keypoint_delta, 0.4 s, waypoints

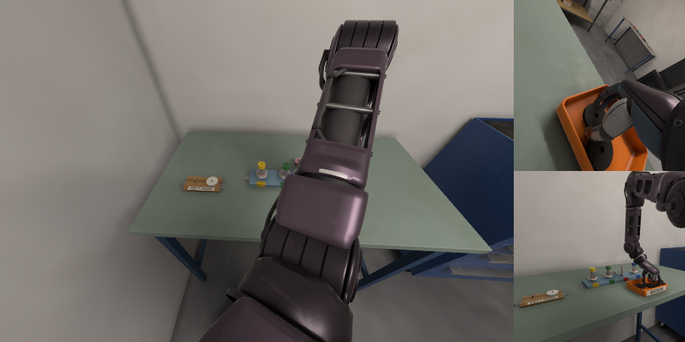R 243 505 288, 0 100 0, 43 0 -90, 42, tips 12 10 104, 20 64 105, 5 65 105, -8 34 50, -18 34 45. Base. Head -61 46. Camera 1371, 0 72 69, 100 0 0

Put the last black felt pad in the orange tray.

R500497500497499506503499494t500497500i500504500m500503500r500500500l500500500 B500500500
